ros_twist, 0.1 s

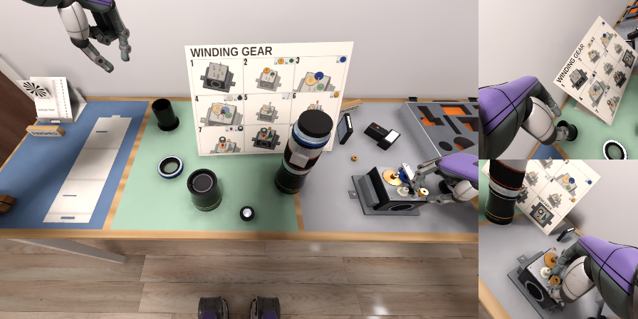R 319 -412 117, -1 0 -100, 95 30 -1, 19, tips 15 30 125, 24 63 125, 7 63 125, -10 40 66. L 481 220 323, 0 0 -100, -87 50 0, 11, tips 15 -28 124, 15 -65 126, 6 -44 74, -10 -40 66. Base. Head 0 57. Camera 138 0 524, 54 0 -84, 0 -100 0

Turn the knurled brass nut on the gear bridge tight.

right_twist: {linear: {x: 0.006, y: -0.003, z: -0.007}, angular: {x: 0.01, y: 0.01, z: 0.89}}
right_gripper: {position: 0.018}
right_thumb: {thumb_x: 0.000, thumb_y: 0.000, thumb_z: 0.000}
right_index: {index_x: 0.000, index_y: 0.000, index_z: 0.000}
right_middle: {middle_x: 0.000, middle_y: 0.000, middle_z: 0.000}
right_ring: {ring_x: 0.000, ring_y: 0.000, ring_z: 0.000}
left_twist: {linear: {x: 0.000, y: 0.000, z: 0.000}, angular: {x: 0.00, y: 0.00, z: 0.00}}
left_gripper: {position: 0.012}
left_thumb: {thumb_x: 0.000, thumb_y: 0.000, thumb_z: 0.000}
left_index: {index_x: 0.000, index_y: 0.000, index_z: 0.000}
left_middle: {middle_x: 0.000, middle_y: 0.000, middle_z: 0.000}
left_ring: {ring_x: 0.000, ring_y: 0.000, ring_z: 0.000}
cmd_vel: {linear: {x: 0.000, y: 0.000}, angular: {z: 0.00}}
head: {pan: 0.00, tilt: 0.00}
